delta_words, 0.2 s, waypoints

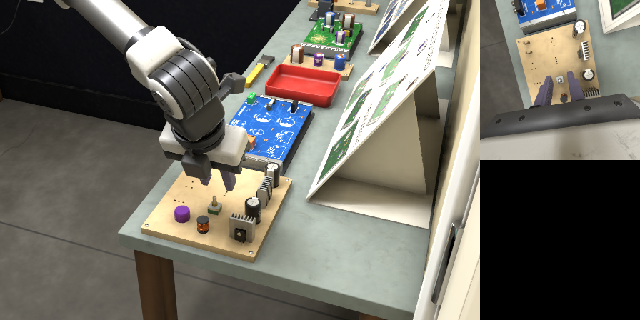R -30 538 706, 15 91 38, 94 -1 -35, 29. Base. Camera 612, 0 58 81, 100 -1 0

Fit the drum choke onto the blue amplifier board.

R left 20 down 20 near 43 tipaway 0 B500500500
